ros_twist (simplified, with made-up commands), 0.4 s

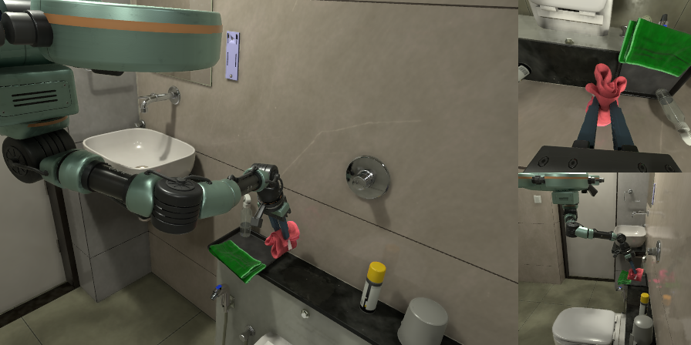R 548 -273 710, 43 -5 -90, 2 100 -4, 18. Camera -201 -700 1293, 74 52 -42, 60 -80 7

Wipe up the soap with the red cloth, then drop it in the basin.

twist: {linear: {x: -0.010, y: 0.193, z: 0.028}, angular: {x: 0.07, y: 0.00, z: -0.06}}
gripper: {position: 0.009}
